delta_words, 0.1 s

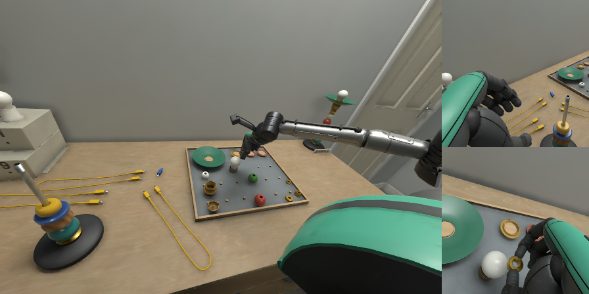R 140 364 509, -16 99 3, 15 0 99, 8, tips 18 30 106, 18 62 108, 7 45 63, -10 43 57, -22 42 52. L -459 149 125, 58 79 21, -1 26 -97, 39, tips 15 -20 124, 21 -74 125, 4 -74 125, -12 -75 122, -27 -77 109. Base. Head -41 24. Camera 475, 8 55 83, 99 -15 0

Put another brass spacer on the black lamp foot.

R left 43 up 16 near 30 ccw 5 close 8t500503498i501494497m500500500r500500500l500500500 L right 0 close 1t500500500i500501500m500500500r500500500l500500500 B500500500
